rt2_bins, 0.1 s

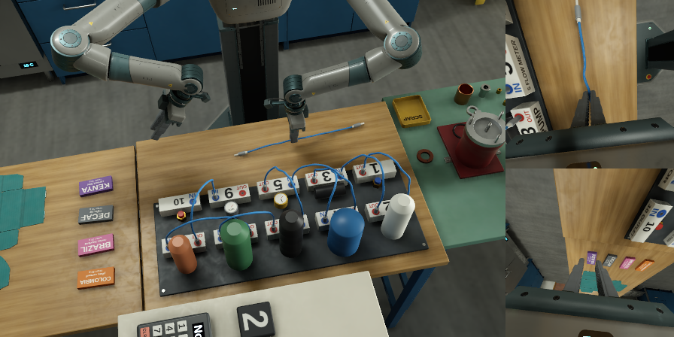R 449 -388 1008, 0 -57 -82, 100 0 0, 28. L 454 70 854, 0 1 -100, -100 0 0, 5. Base. Camera 1494 -179 2326, -54 5 -84, 17 98 -5

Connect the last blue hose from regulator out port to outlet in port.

0 128 128 128 128 128 128 199 128 121 123 128 128 128 243 128 128 128
